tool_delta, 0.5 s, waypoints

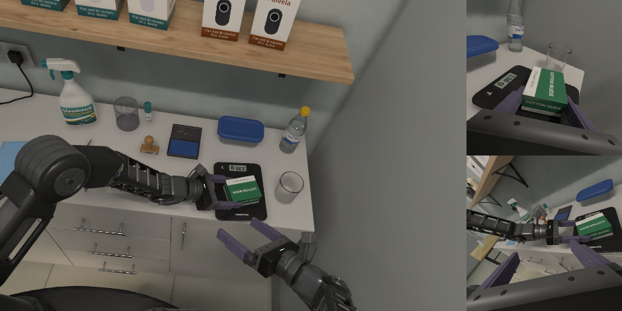R 142 754 321, -62 40 67, 78 40 48, 110. L 150 901 505, 84 47 28, 31 0 -95, 79. Camera 1750, 13 80 58, 99 -16 0

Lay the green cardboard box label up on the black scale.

R500500500500500500500 L500500500500500500517
